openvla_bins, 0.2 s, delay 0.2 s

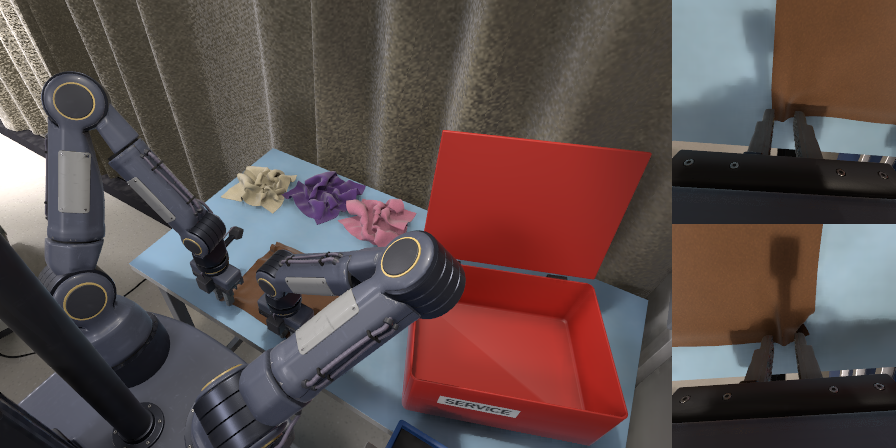R -102 247 946, 0 70 72, 85 38 -37, 23. L -264 174 1016, 0 69 72, 84 39 -37, 21. Base. Camera 868, 0 -70 -72

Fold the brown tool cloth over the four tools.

128 129 129 128 128 128 53 128 128 129 128 128 128 49 128 128 128
